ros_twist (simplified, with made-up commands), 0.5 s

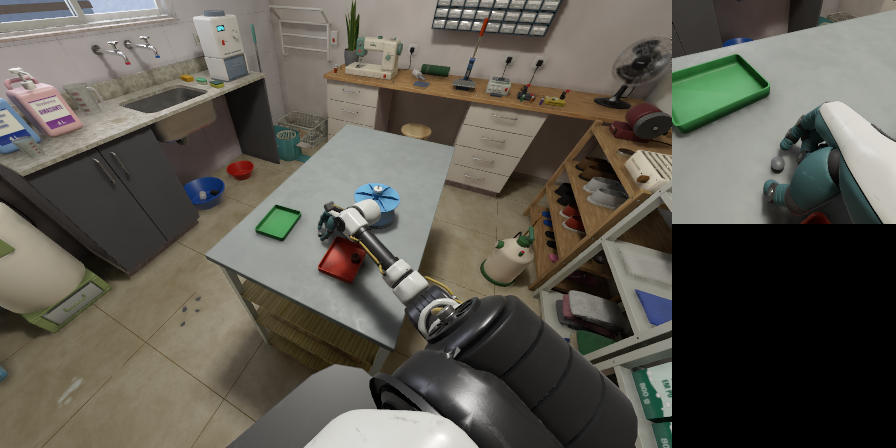R 543 -370 860, 20 47 -86, 91 -42 -1, 24, tips 15 20 124, 15 73 125, 6 44 71, -10 40 62, -21 39 56. Base. Head -38 45. Camera 62 -55 1493, 55 -43 -72, -61 -79 1

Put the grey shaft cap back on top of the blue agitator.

twist: {linear: {x: 0.001, y: 0.001, z: 0.019}, angular: {x: -0.46, y: 0.29, z: -0.30}}
gripper: {position: 0.024}
thumb: {thumb_x: 0.000, thumb_y: 0.000, thumb_z: 0.000}
index: {index_x: 0.000, index_y: 0.000, index_z: 0.000}
middle: {middle_x: 0.000, middle_y: 0.000, middle_z: 0.002}
ring: {ring_x: 0.000, ring_y: -0.001, ring_z: 0.005}
little: {little_x: 0.000, little_y: 0.000, little_z: 0.000}
cmd_vel: {linear: {x: 0.000, y: 0.000}, angular: {z: 0.000}}
head: {pan: 0.00, tilt: 0.00}
